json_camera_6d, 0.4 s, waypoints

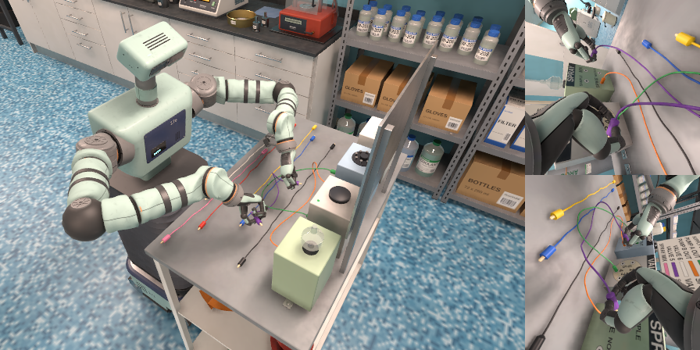R -12 136 961, 26 91 33, 79 -40 46, 1, tips 15 30 90, 16 50 91, 5 37 53. L 106 32 1091, 45 70 55, 20 -68 70, 2, tips 15 -28 90, 15 -48 92, 5 -38 53. Base. Camera 864, 1 -73 -68
{"right": {"position": [-0.012, 0.136, 0.961], "rotation": [-0.546, -0.142, 0.825, 0.795, -0.399, 0.457], "gripper": 0.001, "thumb": [0.015, 0.030, 0.090], "index": [0.016, 0.050, 0.091], "middle": [0.005, 0.037, 0.053]}, "left": {"position": [0.106, 0.032, 1.091], "rotation": [-0.869, 0.204, 0.450, 0.204, -0.680, 0.704], "gripper": 0.002, "thumb": [0.015, -0.028, 0.090], "index": [0.015, -0.048, 0.092], "middle": [0.005, -0.038, 0.053]}, "base": [0.000, 0.000, 0.000]}

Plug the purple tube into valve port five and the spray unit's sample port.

{"right": {"position": [0.013, 0.146, 0.944], "rotation": [-0.716, -0.027, 0.698, 0.597, -0.541, 0.592], "gripper": 0.000, "thumb": [0.016, 0.040, 0.085], "index": [0.017, 0.040, 0.086], "middle": [0.005, 0.037, 0.053]}, "left": {"position": [0.115, 0.068, 1.097], "rotation": [-0.787, 0.044, 0.615, 0.467, -0.608, 0.642], "gripper": 0.000, "thumb": [0.016, -0.038, 0.085], "index": [0.017, -0.038, 0.086], "middle": [0.005, -0.038, 0.053]}, "base": [0.000, 0.000, 0.000]}
